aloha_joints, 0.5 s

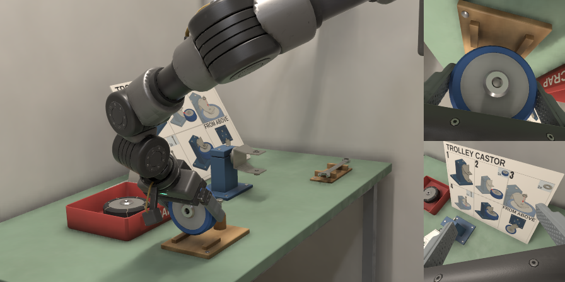R joints 122 -10 134 116 77 -25 -47, 605 -262 369, 66 39 -63, 54 -84 5, 110. L joints 63 48 -94 70 -49 35 17, 509 306 73, -7 -70 -71, 99 -10 0, 99. Torso joints 871. Base. Camera -53 1321 472, 44 -87 -22, -89 -45 -4
[1.106, 0.842, -1.639, 1.217, -0.861, 0.608, 0.296, 0.90, 2.137, -0.179, 2.347, 2.032, 1.339, -0.438, -0.821, 1.00, 0.871, 0.000, 0.000, 0.000]

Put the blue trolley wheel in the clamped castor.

[1.181, 0.953, -1.617, 1.578, -0.785, 0.427, 0.169, 0.81, 2.134, -0.177, 2.348, 2.031, 1.339, -0.440, -0.823, 1.00, 0.872, 0.000, 0.000, 0.000]
